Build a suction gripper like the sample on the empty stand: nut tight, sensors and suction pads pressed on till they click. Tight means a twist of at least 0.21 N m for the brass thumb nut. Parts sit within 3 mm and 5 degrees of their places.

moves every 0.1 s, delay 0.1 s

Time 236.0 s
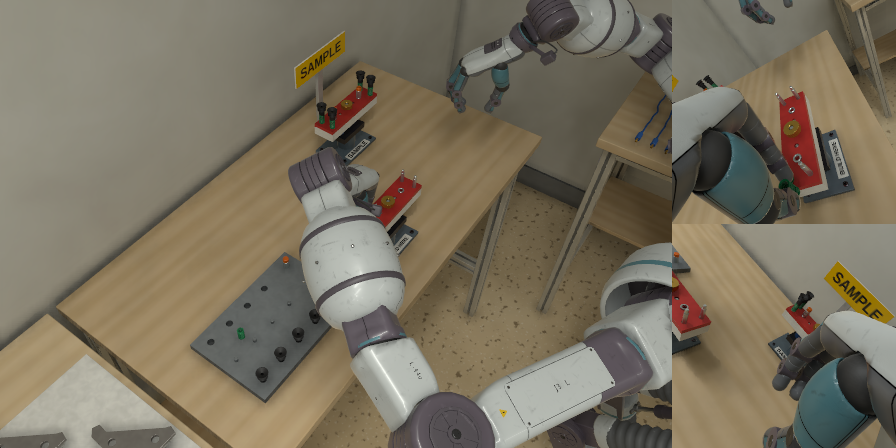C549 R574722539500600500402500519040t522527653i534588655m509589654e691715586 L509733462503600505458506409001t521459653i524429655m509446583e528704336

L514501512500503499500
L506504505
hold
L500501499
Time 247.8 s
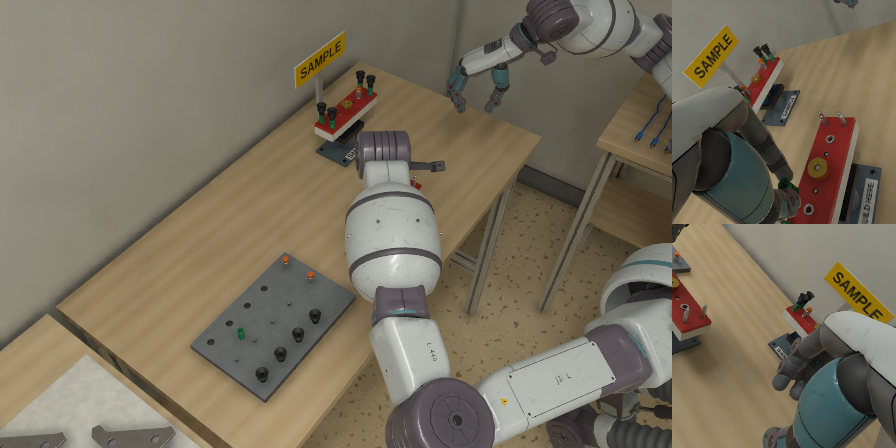C549 R574722539500600500402500519040t522527653i534588655m509589654e691715586 L520731480500600505509505401001t522458653i524428655m509445583e527697342

L537499540e490482535
L535501537501502499500
L524506527
L514510516
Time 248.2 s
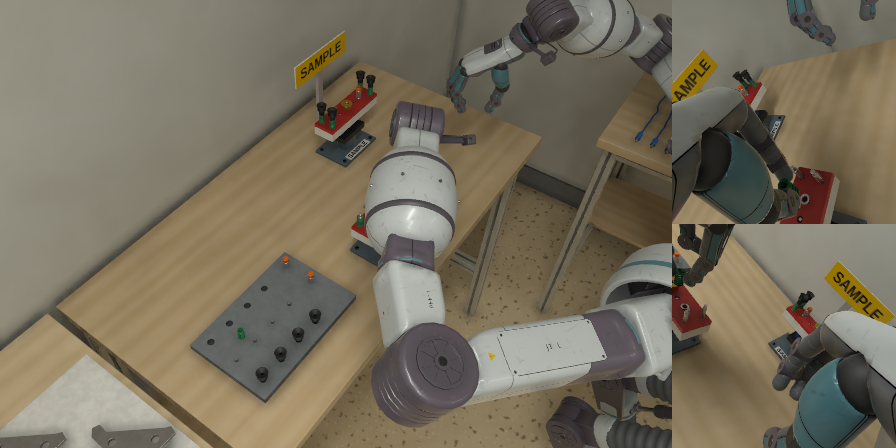C549 R574722539500600500402500519040t522527653i534588655m509589654e691715586 L535731496501600505507505400001t522458653i524428655m509445583e523689357

L506508506
L501503501
hold
hold
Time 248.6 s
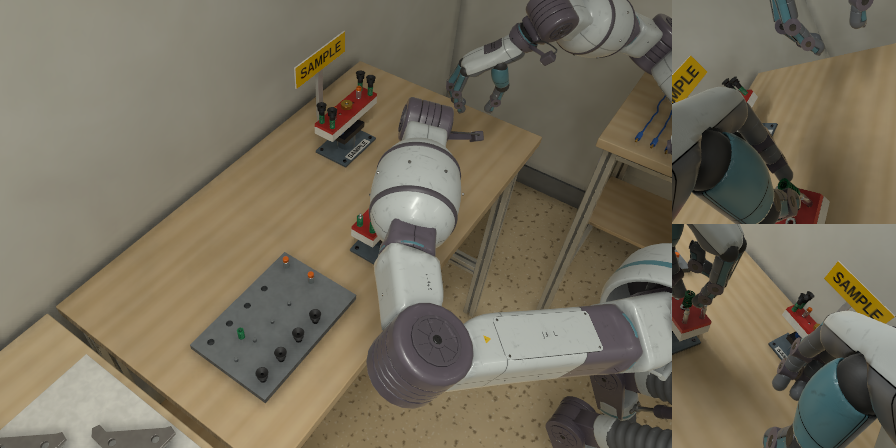C549 R573722539500600500402500519040t522527653i534588655m509589654e691715586 L537734499501600506507506400001t522458653i524428655m509445583e523689358

hold
hold
hold
L500501501501500500500
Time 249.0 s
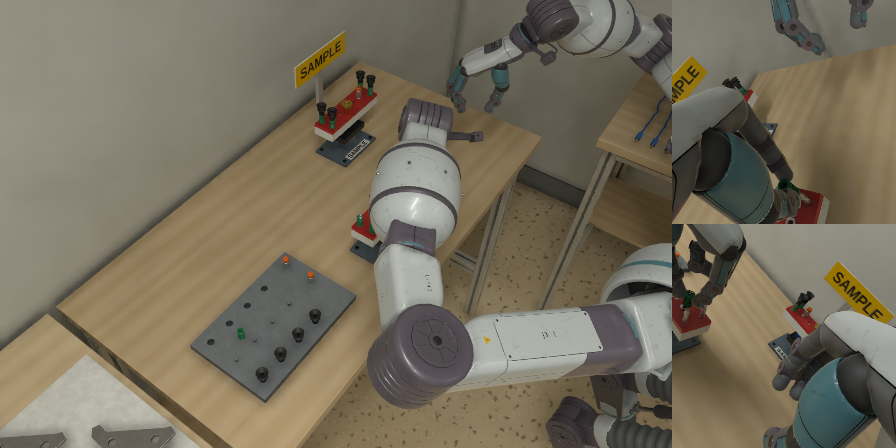C549 R574722539500600500402500519040t522527653i534588655m509589654e691715586 L537734499501600506507506400001t522458653i524428655m509445583e523689358

L501502501502500500500
hold
L500501500
L499502501
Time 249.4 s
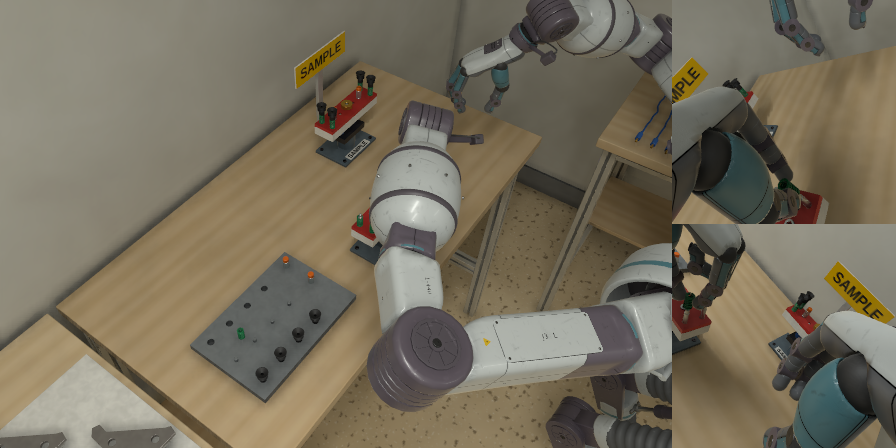C549 R574722539500600500402500519040t522527653i534588655m509589654e691715586 L538734499501600508506508401001t522458653i524428655m509445583e523690357

L499504501
L500504500
L500505499
L500505499
